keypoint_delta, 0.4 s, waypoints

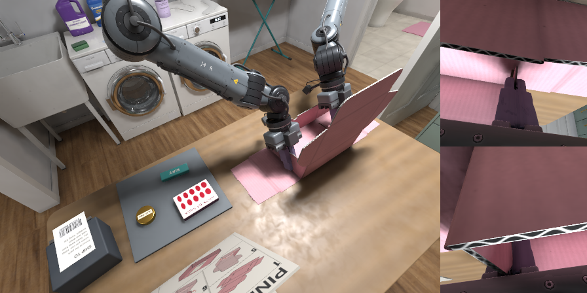R 164 537 368, 27 85 -44, 85 0 52, 7. L 347 512 498, 28 85 -45, 85 0 52, 2. Base. Camera 1418, -7 76 65, 100 9 0

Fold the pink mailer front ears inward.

R498508501506500504495500497 L502507498512504516477503495 B500500500
